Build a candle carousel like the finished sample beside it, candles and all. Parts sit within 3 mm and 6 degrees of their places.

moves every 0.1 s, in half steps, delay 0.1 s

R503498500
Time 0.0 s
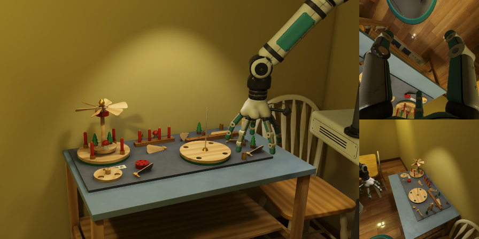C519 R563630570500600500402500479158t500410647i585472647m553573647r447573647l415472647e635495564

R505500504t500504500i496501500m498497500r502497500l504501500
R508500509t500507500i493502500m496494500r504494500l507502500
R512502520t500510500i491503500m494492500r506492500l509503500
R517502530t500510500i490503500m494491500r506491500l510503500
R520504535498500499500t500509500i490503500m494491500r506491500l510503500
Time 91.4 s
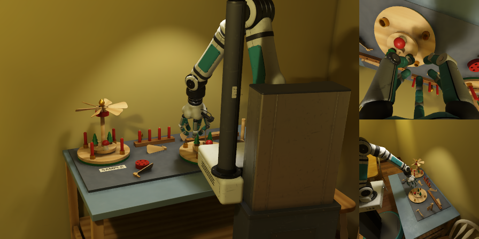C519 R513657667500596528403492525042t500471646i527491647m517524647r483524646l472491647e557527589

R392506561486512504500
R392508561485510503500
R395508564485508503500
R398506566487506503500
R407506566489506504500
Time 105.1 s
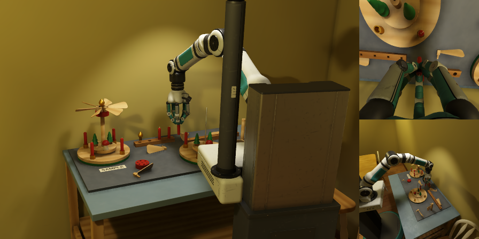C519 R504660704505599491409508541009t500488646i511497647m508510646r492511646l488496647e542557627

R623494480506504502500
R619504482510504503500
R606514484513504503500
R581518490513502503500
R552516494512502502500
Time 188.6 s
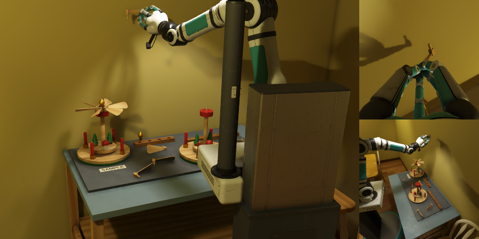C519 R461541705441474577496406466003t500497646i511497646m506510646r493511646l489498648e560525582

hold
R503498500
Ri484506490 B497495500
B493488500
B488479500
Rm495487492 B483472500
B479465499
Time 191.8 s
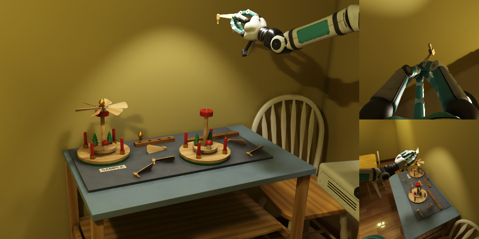C519 R556541673441474577496406466003t500497646i511497646m506510646r493511646l489498648e654525550

R504524498e500528500
R504528498e500532500
R504536498e500538500
R503544497e499542502
R503550497e497542503
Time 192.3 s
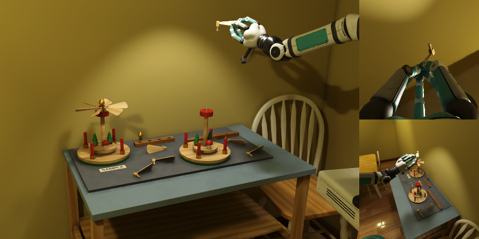C519 R556549673441474577496406466003t500497646i511497646m506510646r493511646l489498648e654533550

R504546498e497542503
R504538498e499542502
R504534498e500542500
R503536497e500542500
R503538497e500542500
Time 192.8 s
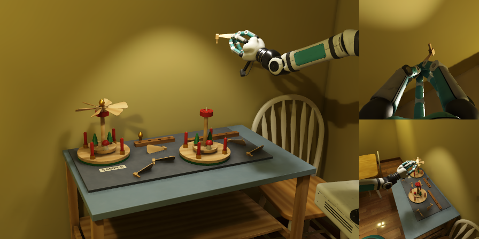C519 R556562673441474577496406466003t500497646i511497646m506510646r493511646l489498648e654545550

R501540498e499542502
R503540500e499542502
R504538498r505488493e500542500
R504540498e500542500
R503538497e500542500
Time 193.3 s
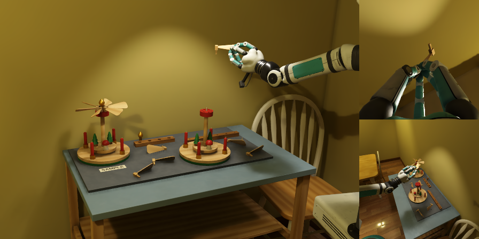C519 R556573673441474577496406466003t500497646i511497646m506510646r493511646l489498648e654556550

R503538497e500542500
R504538498e500542500
R503540500e499542502
R503538500e499542502
R503538497e500542500
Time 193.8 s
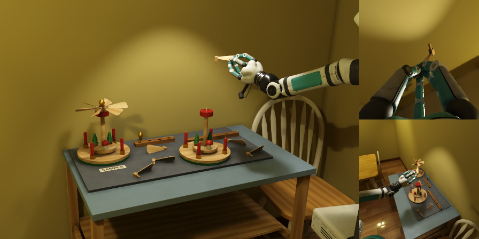C519 R556585673441474577496406466003t500497646i511497646m506510646r493511646l489498648e654567550

R503538497i483507488e500542500
R503540497e499542502
R503538500e500542500
R503538500m496487493e500542500
R504540498e500542500
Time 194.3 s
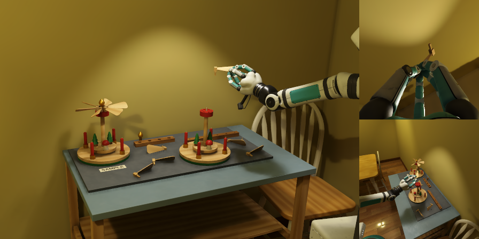C519 R556596673441474577496406466003t500497646i511497646m506510646r493511646l489498648e654579550

R503540497e500542500
R503538497e500542500
R501540498e499542502
R503538500e500542500
R503540500e500542500
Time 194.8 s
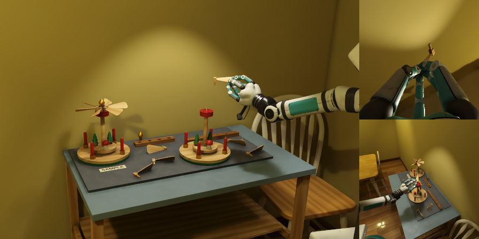C519 R556607673441474577496406466003t500497646i511497646m506510646r493511646l489498648e654590550

R504538498e500542500
R503538497e500542500
R503538497e500542500
R501538498e500542500
R503532500e501542498
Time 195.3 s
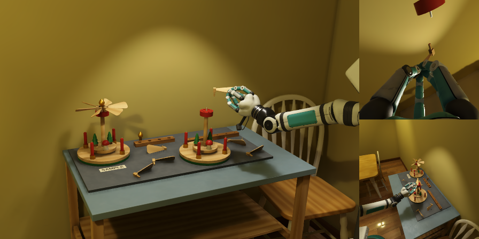C519 R556619673441474577496406466003t500497646i511497646m506510646r493511646l489498648e654602550

R503524500e503536497
R504514498r505489493e501524498
R503508497e500512500
hold
hold
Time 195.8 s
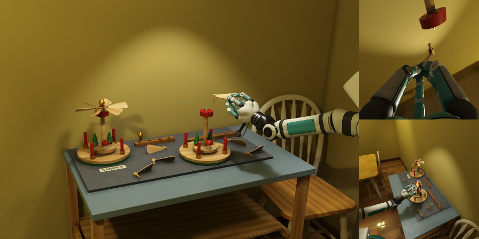C519 R556625673441474577496406466003t500497646i511497646m506510646r493511646l489498648e654609550

hold
hold
hold
R498512496
R494524492500498500500
R492530491
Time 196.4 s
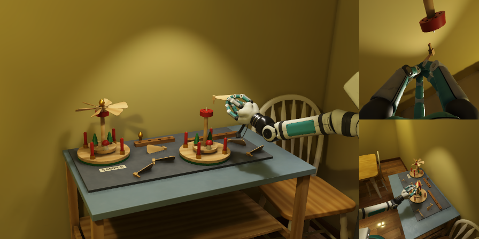C519 R555627673441475577496406466003t500497646i511497646m506510646r493511646l489498648e654610550

R494526492499496502500
R495516493
hold
Rr505489494
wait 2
R502502501500502500500
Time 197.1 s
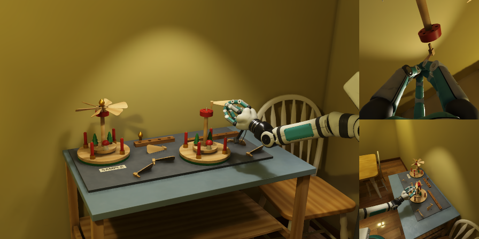C519 R554632671440475576497406467003t500497646i511497646m506510646r493512646l489498648e653610551

R502504504501504498500
R502508504
R502510504
R503514503
R503514503502498501500
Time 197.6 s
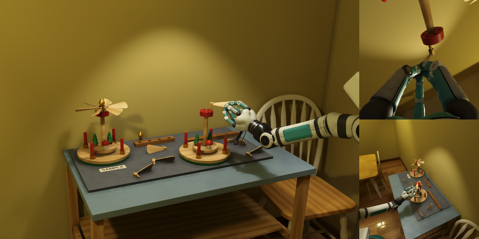C519 R553634673441475577496406466003t500497646i511497646m506510646r493512646l489498648e651611553

R505512512502486501500
R508508522500474500500
R510504532500464500500i485504491m496486492
R508502535500460500500
R505502538500458500500
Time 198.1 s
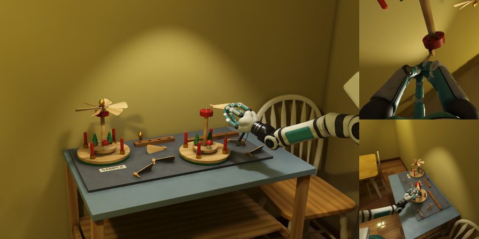C519 R554637677429474566502406466003t500497646i511497646m506510646r493512646l489498648e651612558

R502500538500456500500
R499498538501456498500
R496498536501456498500
R492498535500456500500
R490498534500458500500
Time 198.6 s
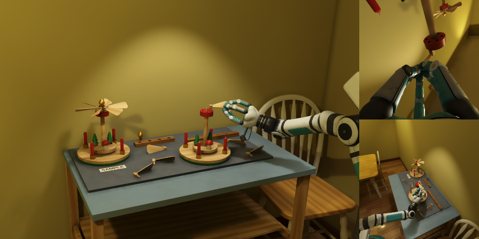C519 R553638687409475533515406469003t500497646i511497646m506510646r493511646l489498648e649622577

R492498525500468500500
R497498516502478501500
R499496507
hold
R504494498499500502500i485504491
